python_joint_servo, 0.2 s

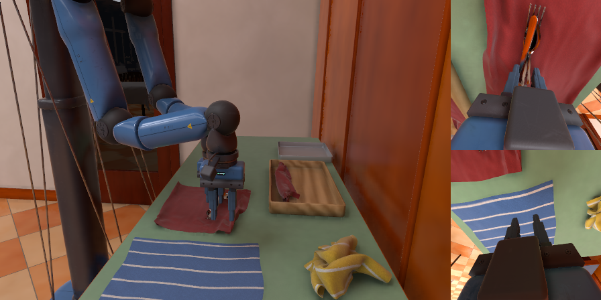R joints 21 11 94 0 -105 -111, 473 -370 109, 0 0 -100, 100 0 0, 30. L joints -46 21 66 0 -87 -46, 415 -132 34, 0 0 -100, -100 4 0, 28. Torso joints 728. Base. Camera 568 -1043 468, -12 95 -29, 99 13 -1
right.servo_j([0.373, 0.195, 1.644, -0.002, -1.840, -1.944])
right.gripper.move(0.030)
left.servo_j([-0.806, 0.372, 1.155, -0.003, -1.523, -0.807])
left.gripper.move(0.028)
torso.move(0.728)
base.move(0.000, 0.000, 0.000)

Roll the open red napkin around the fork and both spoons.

pass
